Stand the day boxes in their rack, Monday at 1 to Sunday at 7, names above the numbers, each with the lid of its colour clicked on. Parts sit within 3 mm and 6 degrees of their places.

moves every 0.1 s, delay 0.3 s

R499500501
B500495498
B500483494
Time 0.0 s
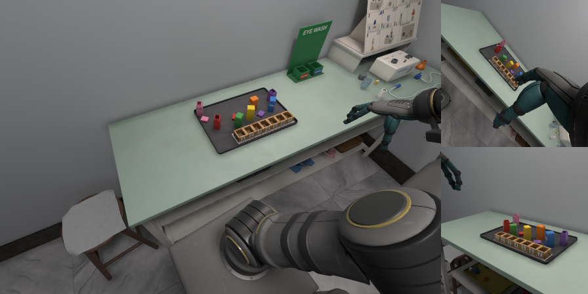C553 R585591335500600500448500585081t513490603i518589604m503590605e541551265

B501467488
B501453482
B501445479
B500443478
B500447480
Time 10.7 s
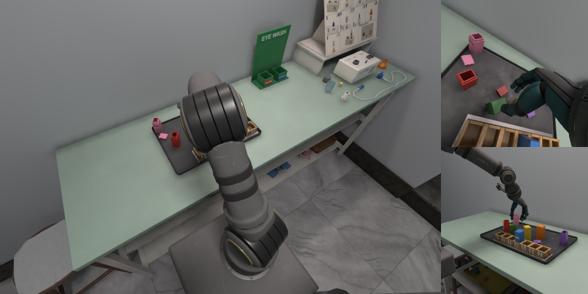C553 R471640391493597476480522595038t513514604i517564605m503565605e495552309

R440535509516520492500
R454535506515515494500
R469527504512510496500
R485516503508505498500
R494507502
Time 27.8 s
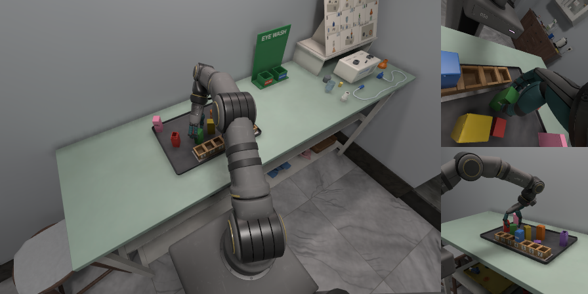C553 R476648386500600500461501408037t513515604i518564605m503564605e505578339

R500490499500505500500i500498499m500500499
R501480497500511500500t500509498i500496499m500499499
R501470494500522500500t501514497i500493498m500498499
R502466491500533500500m500497499
R502474489500543500500t501513497i499491498m500494499
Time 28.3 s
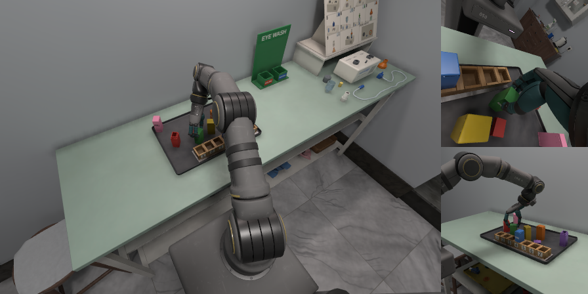C553 R475647385500600500460500408030t513517605i518559605m503559605e505578339

R502485488500548500500
R502495487499550501500
R502498487499550501500t501513497
R502499487500550501500
R502499487500550500500
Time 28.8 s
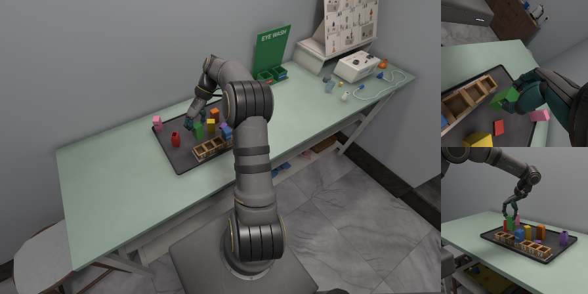C553 R476636382501600501422501437028t513519604i517559605m503559605e511563329

R502500487500551500500
R502500486500551500500
R502500486500550500500
R502499486500549500500
R502499488500547500500
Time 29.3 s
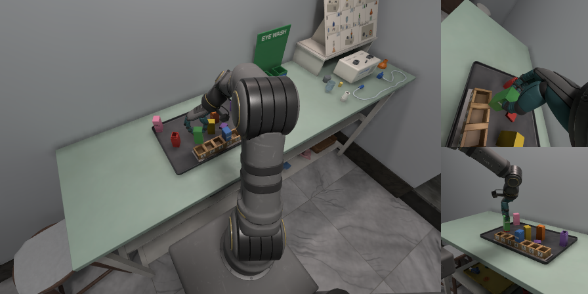C553 R476636376500600500400500508028t513519604i517559605m503559605e514550311

R501500489500544500500
R501502492501534500500
R500504495501524500500
R500503498501513501500
hold
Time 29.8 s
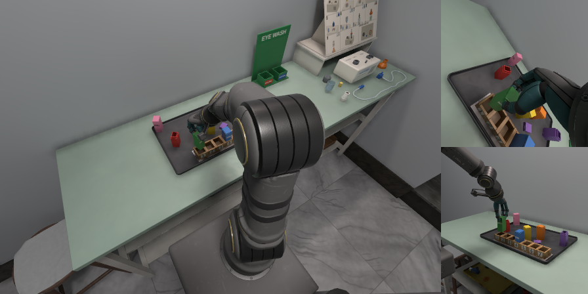C553 R477636371500600499430501572028t513519604i517559605m503559605e514544292

hold
hold
R500504500500499498500
R500508500500499497500
R500515500
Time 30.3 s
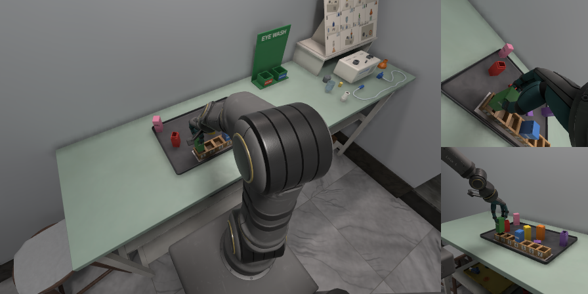C553 R477637369499600501447499585028t513519604i517559605m503559605e514543288

R500519501
R500520501
R501516501
R501510500
hold
